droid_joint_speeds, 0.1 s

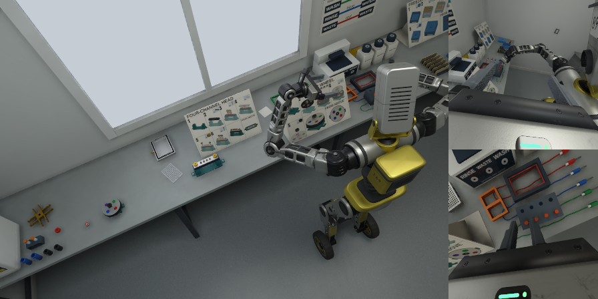R joints 61 77 -66 110 -121 67 50, 489 -396 184, 50 -12 -86, -23 -97 0, 25. L joints 71 38 -15 108 -56 82 -11, 346 97 560, -5 -97 -25, -100 5 3, 110. Torso joints 457. Base. Camera -455 761 1629, 55 -9 -83, -37 -92 -15

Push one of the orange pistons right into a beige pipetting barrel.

[-0.30, -0.10, -0.14, -0.07, -0.43, -0.28, 0.35, 0.77, 0.00, 0.00, 0.00, 0.00, 0.00, 0.00, 0.00, 0.00, 0.000, 0.000, 0.000, 0.00]
